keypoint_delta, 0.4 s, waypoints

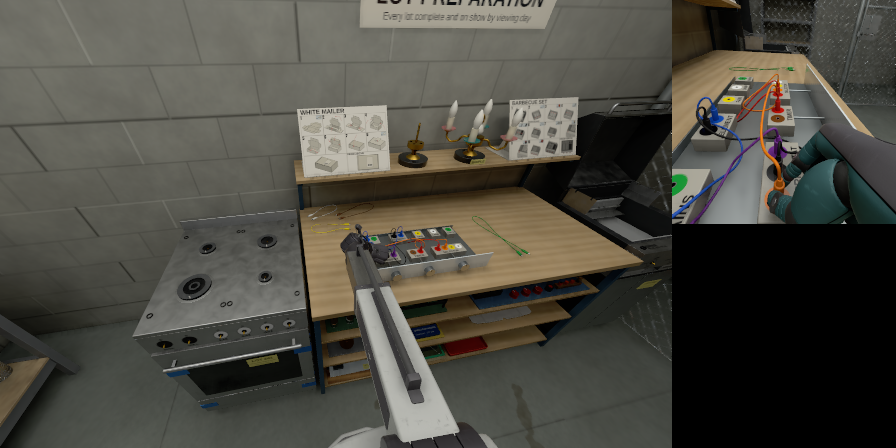R 190 768 769, 10 83 55, 99 0 -16, 0, tips 17 41 121, 16 62 122, 7 32 70, -8 29 64, -17 31 57. Base. Camera 826, 0 61 79, 100 0 0

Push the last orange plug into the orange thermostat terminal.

R500508501498500499498500499t503527485i506469487m500500500r500500498l501500501 B500500500
